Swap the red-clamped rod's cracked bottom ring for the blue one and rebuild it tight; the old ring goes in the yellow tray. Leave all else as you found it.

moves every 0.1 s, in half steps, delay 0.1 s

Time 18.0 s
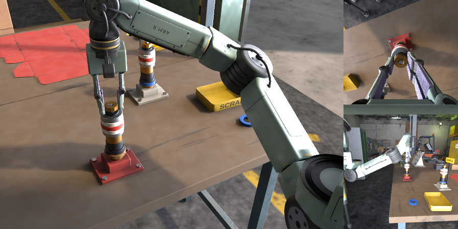C536 R470622424500600500409500459032e550601431

R497500499500378500500e499498498
R499500498500380500500e497498499
R499500498500386500500e500498500
R499500498500428500500
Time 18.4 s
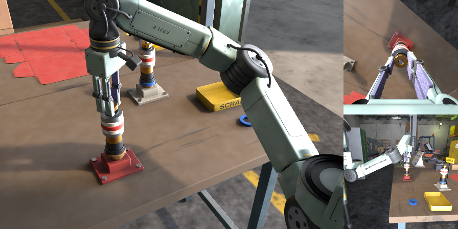C536 R470621424500600500473500404032e550601431

R499500498500472500500
hold
hold
R499500498500550500510
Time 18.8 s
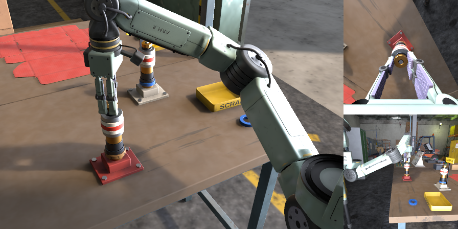C536 R470621424500600500485500401032e550601431

R499500498500600500507
R500500500500618500500
R501500502500622500500
R501500502500622500500e515468487
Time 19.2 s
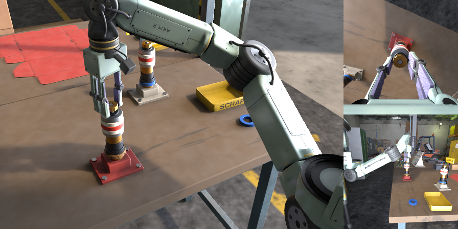C536 R470622424500600500419500442039e552597429

R500500500500622500500
R500500500500622500500
R500500500498624501500e508484494
R500500500499620503500e506492498
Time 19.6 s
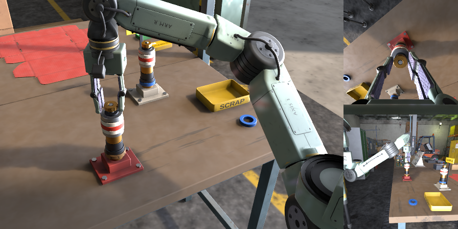C536 R469622424500600500404500527039e554591427

R500500500500622500500e499504503
R500500500500620500500
R500500500500624500500e498504501
R500500500500624500500
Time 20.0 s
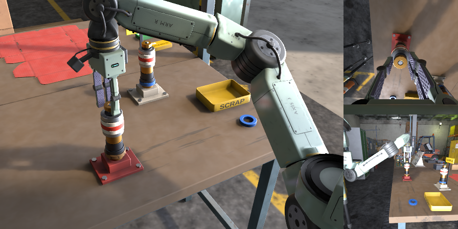C536 R470621424500600500461500592039e555591427

R500502500500624500500e498504501
R500498500500622500500e503498501
R500500500500620500500e499504503
R500500500500620500500e502498499
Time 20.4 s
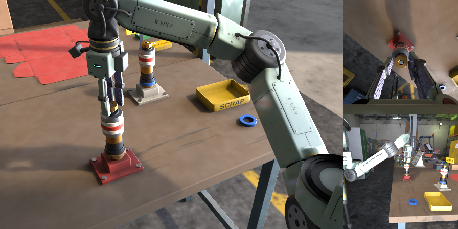C536 R470621424500600500548500588039e554591427

R500502500500622500500e500504500
R500500500500622500500e500500500
R500500500500622500500e498504501
R500498500500622500500e502498499
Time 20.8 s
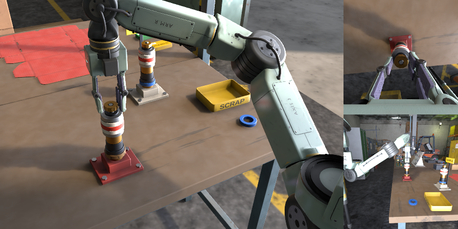C536 R470622424500600500599500517039e554591427

R500500500500622500500e498502501
R500500500500620500500
R500502500500606500483e498504501
R500500500500522500500
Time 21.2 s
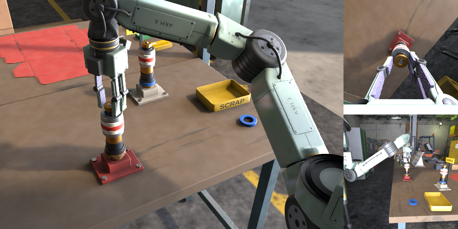C536 R470622424500600500577500437039e555591426

R500500500500432500500e487532516
R500498500500388500500
R500498500500378500500
R498498501500378500500
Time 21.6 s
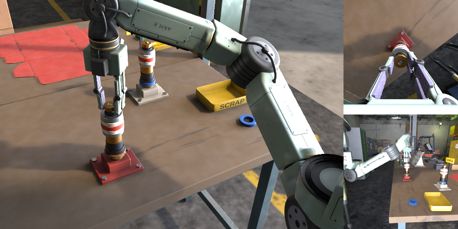C536 R470622423500600500600500498032e552597429

R498498501500380500500
R498498501500378500500
R498498501501378502500e493512504
R498498501501378502500e498504501
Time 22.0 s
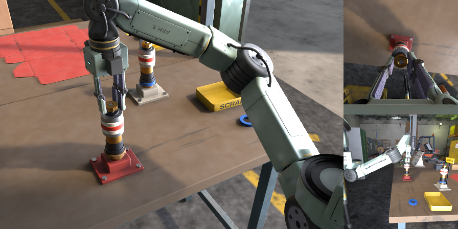C536 R470622423500600500564500577032e550601431

R498498501500380500500e502500499
R498498501500380500500e502498499
R497498499501378502500e500498500
R497498499500378500500e502500499
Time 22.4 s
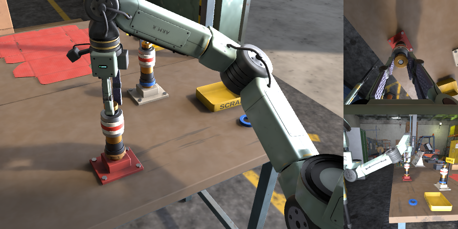C536 R470621424500600500480500598032e550601431

R497498499500378500500e499498498
R497498499500378500500e499498498
R497498499498380501500e500498500
R497500499498380501500e500498500
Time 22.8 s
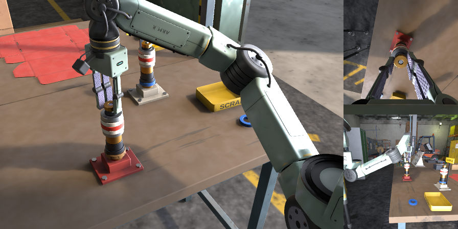C536 R470621424500600500416500555032e550601431

R497498499500378500500e499498498
R497498499500378500500e499498498
R499498498500378500500e499498498
R499498498500378500500e499498498
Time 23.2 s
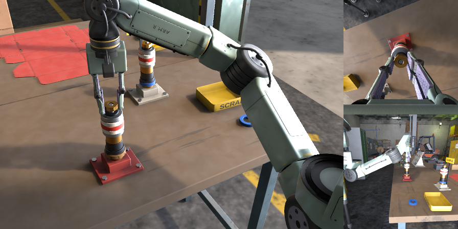C536 R470621424500600500409500459032e550601431

R499498498500378500500e499498498
R499498498500378500500e499498498
R499498498500384500500e499498498
R499500498500426500500
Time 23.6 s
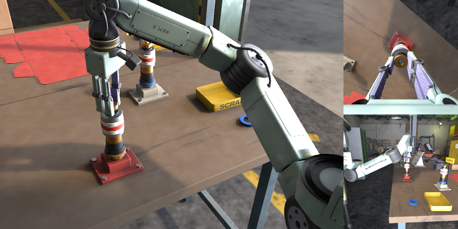C536 R470621424500600500473500404032e550601431

R499500498500472500500
hold
hold
R499500498500550500510
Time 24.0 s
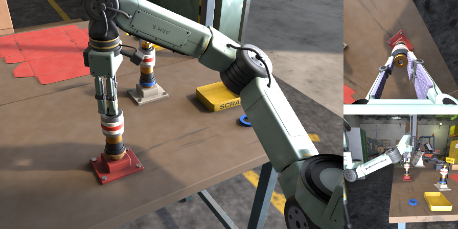C536 R470621424500600500486500401032e550601431

R499500498500600500507
R502500499500620500500
R501500502500622500500
R501500502500624500500e515468487
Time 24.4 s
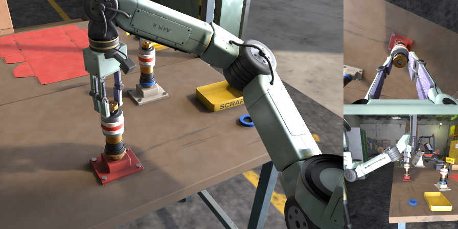C536 R470621423500600500419500442039e552597429

R500500500500622500500
R500498500500622500500
R500498500498622501500e507488496
R500500500499620503500
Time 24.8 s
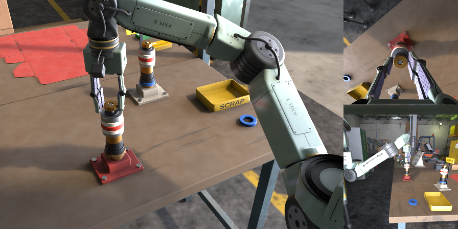C536 R469621423500600500404500527039e554591427

R501502502500624500500e501502502
R500500500500620500500
R499500498500620500500e498504501
R500498500500620500500e498502501
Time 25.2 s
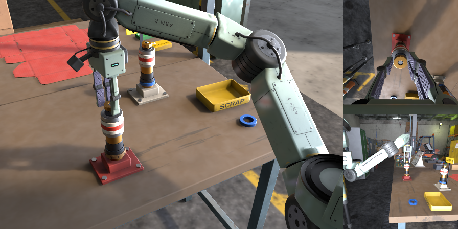C536 R470621424500600500462500592039e555591426

R500500500500620500500e498508504
R501500502500622500500
R500502500500624500500e501502502
R500500500500622500500e500500500
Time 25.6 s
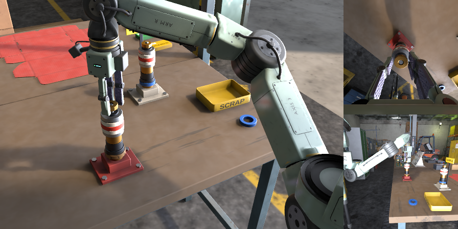C536 R470621424500600500549500587039e554591427

R500502500500620500500e498504501
R500500500500620500500e502498499
R500500500500622500500e498502501
R500498500500622500500e502498499
